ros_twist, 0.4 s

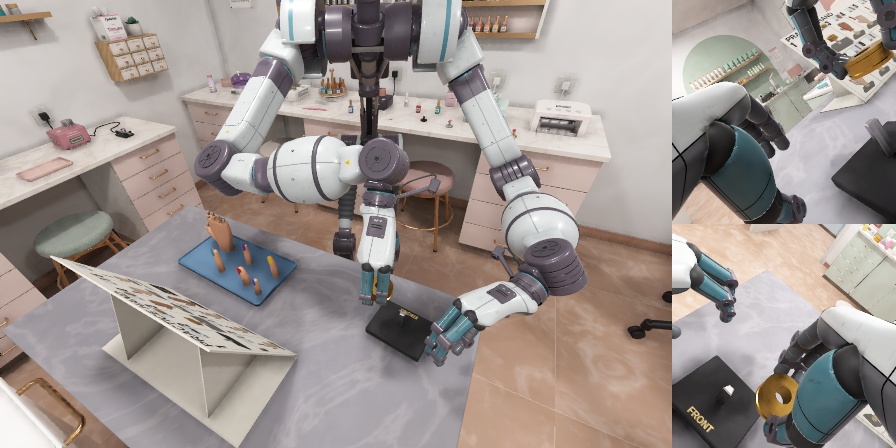R 692 55 137, -1 1 -100, 98 -20 -1, 46, tips 21 23 153, 34 89 155, 9 89 155. L 789 188 81, 35 -44 -83, -47 68 -56, 60, tips 21 -18 153, 30 -98 155, 6 -98 155. Base. Camera 1125 47 646, -77 -13 -62, -13 99 -6

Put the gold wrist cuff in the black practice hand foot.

right_twist: {linear: {x: 0.032, y: 0.102, z: -0.067}, angular: {x: 0.01, y: -0.01, z: -0.13}}
right_gripper: {position: 0.031}
right_thumb: {thumb_x: 0.000, thumb_y: 0.000, thumb_z: 0.000}
right_index: {index_x: 0.000, index_y: 0.000, index_z: 0.000}
right_middle: {middle_x: 0.000, middle_y: 0.000, middle_z: 0.000}
left_twist: {linear: {x: 0.000, y: 0.000, z: 0.000}, angular: {x: 0.00, y: 0.00, z: 0.00}}
left_gripper: {position: 0.060}
left_thumb: {thumb_x: 0.000, thumb_y: 0.000, thumb_z: 0.000}
left_index: {index_x: 0.000, index_y: 0.000, index_z: 0.000}
left_middle: {middle_x: 0.000, middle_y: 0.000, middle_z: 0.000}
cmd_vel: {linear: {x: 0.000, y: 0.000}, angular: {z: 0.000}}
